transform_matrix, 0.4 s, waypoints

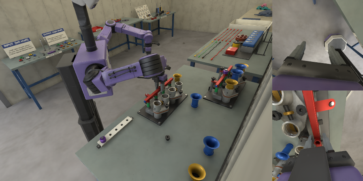R 447 -54 132, 0 0 -100, -65 76 0, 34. L 467 380 169, 0 0 -100, -27 -96 0, 78. Base. Camera 211 -919 781, 6 81 -59, 98 -15 -10
right matrix: -0.760 -0.650 0.002 0.447 -0.650 0.760 -0.002 -0.054 0.000 -0.003 -1.000 0.132; gripper: 0.034
left matrix: 0.962 -0.272 -0.002 0.467 -0.272 -0.962 0.001 0.380 -0.002 0.000 -1.000 0.169; gripper: 0.078
base: 0.000 0.000 0.000

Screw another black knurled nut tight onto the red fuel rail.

right matrix: -0.756 -0.654 0.002 0.446 -0.654 0.756 0.000 -0.054 -0.002 -0.002 -1.000 0.138
left matrix: 0.965 -0.262 0.002 0.467 -0.262 -0.965 0.000 0.380 0.002 -0.001 -1.000 0.169
